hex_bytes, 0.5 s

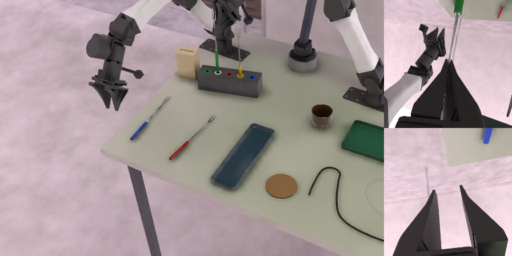R -364 1091 1313, -29 77 -56, 88 -2 -48, 32. L -18 965 1493, -75 49 -44, 51 2 -86, 3. Camera 1188, -7 68 73, 100 10 0

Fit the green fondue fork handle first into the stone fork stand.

7FD8027FE80080080091982B7F08237F980980CFFF
